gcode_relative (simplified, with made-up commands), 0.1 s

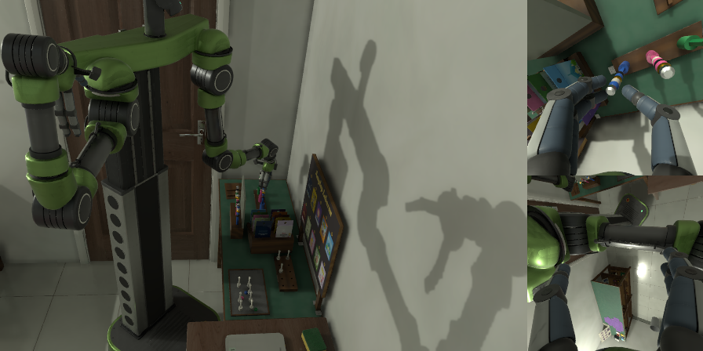R 188 -404 1703, -23 36 -90, 56 -71 -42, 126, tips 0 -75 146, 12 74 147, -12 74 147. L 135 610 886, 4 -24 -97, -17 96 -24, 21, tips 0 19 145, 12 -21 147, -12 -18 147. Base. Camera 1021 -940 2165, -42 71 -56, 83 55 9

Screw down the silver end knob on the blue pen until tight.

T2 G91 G1 X-0.2 Y-0.6 Z0.0 A-0.1 B0.0 C11.7 S19.4
